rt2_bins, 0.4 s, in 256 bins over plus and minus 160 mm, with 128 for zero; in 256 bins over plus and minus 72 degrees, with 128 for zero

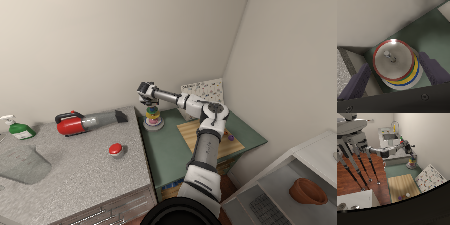R 860 295 225, 57 13 -81, 23 -97 0, 85. Base. Head 14 40. Camera 253 20 696, 74 18 -65, 23 -97 0

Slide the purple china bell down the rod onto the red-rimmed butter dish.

0 115 74 138 128 129 125 120 128 128 128 128 128
